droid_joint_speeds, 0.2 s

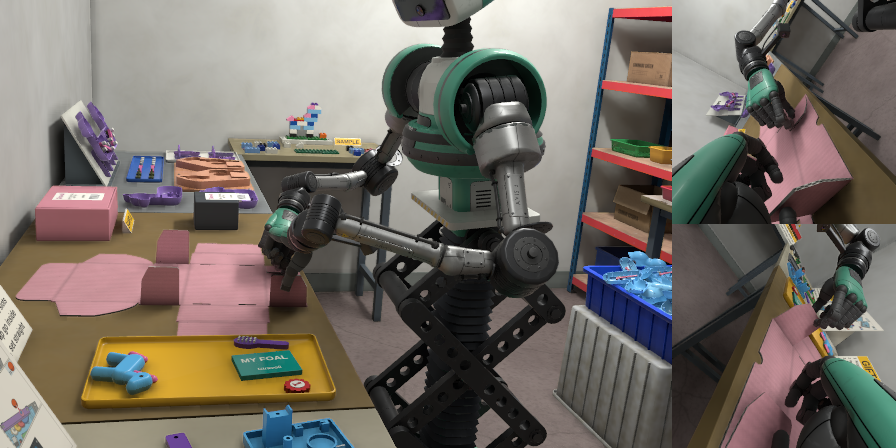R joints 15 37 -41 118 54 -46 -50, 390 -4 11, 36 20 -91, 5 97 23, 13, tips 17 27 106, 17 67 107, 6 44 75, -10 40 66, -21 39 59. L joints -2 37 1 116 85 -74 -84, 397 180 55, 32 -25 -91, 6 97 -25, 14, tips 17 -26 106, 17 -68 108, 6 -43 74, -10 -40 66, -21 -39 59. Torso joints 257. Base. Camera 546 1434 495, -18 -95 -25, -98 17 6

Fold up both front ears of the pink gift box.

[0.00, 0.00, 0.00, 0.00, 0.00, 0.00, 0.00, 0.78, 0.000, 0.000, 0.000, 0.000, 0.000, 0.000, 0.000, 0.000, 0.000, 0.000, 0.000, 0.000, 0.000, 0.000, 0.000, 0.12, -0.09, -0.28, 0.19, -0.27, 0.11, 0.32, 0.85, 0.000, 0.000, 0.000, 0.000, 0.000, 0.000, 0.000, 0.000, 0.000, 0.000, 0.000, 0.000, 0.000, 0.000, 0.000, 0.000, 0.000, 0.000, 0.00]
